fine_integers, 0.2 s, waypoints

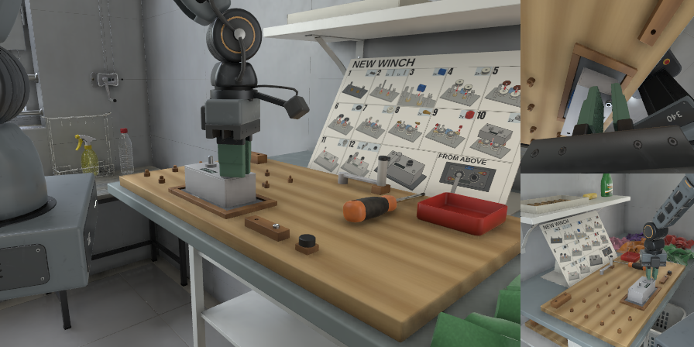R 394 -27 88, 0 0 -100, -59 -81 0, 14. Camera 234 -589 219, 33 92 -24, 94 -34 0
39379,-2749,8783,-29864,9738,37,1449

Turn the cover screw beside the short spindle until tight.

39615,-2419,8777,-30979,5217,37,49
